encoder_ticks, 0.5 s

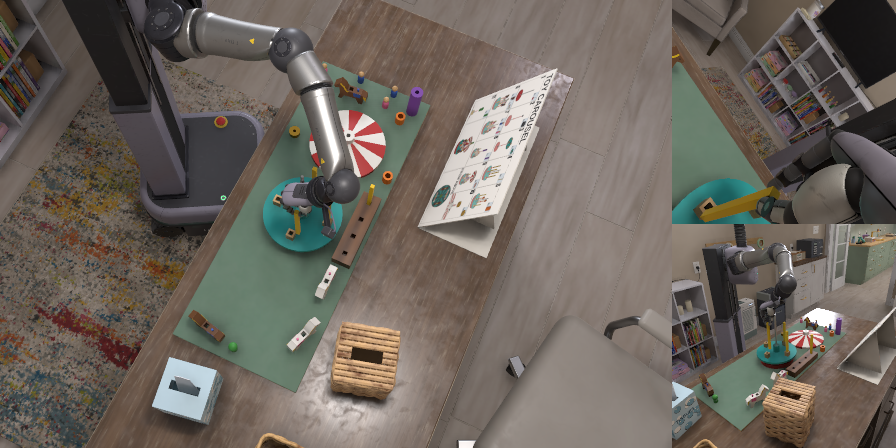R joints 109 18 -69 68 31 -94 127, 306 -523 243, 0 -1 -100, -93 36 0, 2, tips 13 27 104, 14 46 106, 5 37 56, -8 35 50. Torso joints 819. Base. Camera 295 -1092 1671, 6 35 -93, 100 -8 4
3288,2256,1268,2816,2404,973,3491,2,13,27,104,14,46,106,5,37,56,-8,35,50,819,0,0,2048

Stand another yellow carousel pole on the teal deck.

3276,2263,1282,2856,2439,979,3547,0,14,32,103,14,41,104,5,37,56,-8,35,50,819,0,0,2048
